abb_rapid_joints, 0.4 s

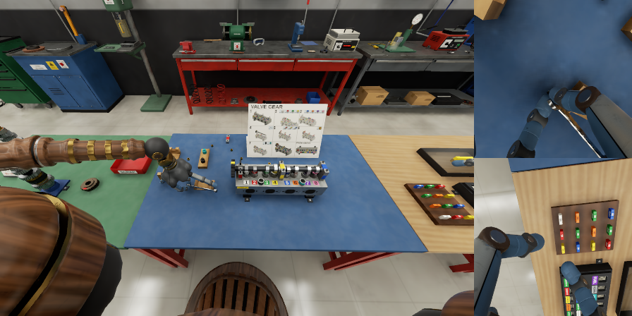R joints 93 106 -96 83 107 -86 31, 500 -795 257, 0 0 -100, 74 -67 0, 39, tips 0 -29 179, 145 0 158, 0 29 178, -140 0 163. L joints 78 93 -113 134 74 -62 -120, 485 328 28, 11 -12 -99, 99 3 11, 0, tips 0 7 178, 139 0 164, 0 -9 179, -146 0 157. Torso joints 280. Base. Head 10 48. Camera 111 12 703, 65 12 -75, 18 -98 0
T_ROB_R: MoveAbsJ [92.8,106.0,-96.1,82.8,106.7,-86.1,30.5], vmax, fine, tool0;
T_ROB_R: g_MoveTo 39.0;
T_ROB_R: Set_thumb [0.0,-29.2,178.9];
T_ROB_R: Set_index [145.3,0.0,157.8];
T_ROB_R: Set_middle [0.1,29.4,178.4];
T_ROB_R: Set_ring [-139.9,0.0,162.9];
T_ROB_L: MoveAbsJ [78.3,92.9,-112.5,134.4,73.8,-62.4,-120.1], vmax, fine, tool0;
T_ROB_L: g_MoveTo 0.0;
T_ROB_L: Set_thumb [0.0,6.7,178.5];
T_ROB_L: Set_index [139.1,0.0,163.6];
T_ROB_L: Set_middle [0.5,-9.0,179.3];
T_ROB_L: Set_ring [-146.2,-0.1,157.2];
Set_torso [280.1];
Set_base [0.0,0.0,0.0];
Set_head [10.1,48.2];

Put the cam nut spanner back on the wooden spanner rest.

T_ROB_R: g_MoveTo 38.7;
T_ROB_R: Set_thumb [0.0,-29.1,178.9];
T_ROB_R: Set_index [145.1,0.0,158.0];
T_ROB_R: Set_middle [0.1,28.9,178.3];
T_ROB_R: Set_ring [-145.5,0.0,157.2];
T_ROB_L: MoveAbsJ [77.7,92.1,-111.9,133.7,72.9,-63.8,-113.3], vmax, fine, tool0;
T_ROB_L: Set_thumb [0.0,3.8,176.9];
T_ROB_L: Set_index [139.3,0.0,163.5];
T_ROB_L: Set_middle [-0.6,-2.9,176.0];
T_ROB_L: Set_ring [-146.0,-0.1,157.3];
Set_base [0.2,0.0,0.0];
